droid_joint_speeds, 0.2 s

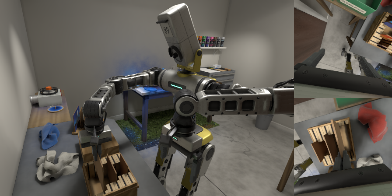R joints 86 2 -87 54 -94 90 -29, 544 -2 190, 0 0 -100, 98 -17 0, 4. L joints 130 60 -125 112 -72 84 -135, 400 280 280, 0 0 -100, 0 -100 0, 110. Torso joints 464. Base. Camera 737 530 650, -59 -72 -35, -78 62 4

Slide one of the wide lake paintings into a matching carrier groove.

[-0.15, -0.02, -0.07, -0.05, -0.07, -0.15, -0.02, 1.00, 0.00, 0.00, 0.00, 0.00, 0.00, 0.00, 0.00, 0.00, 0.000, 0.000, 0.000, 0.00]
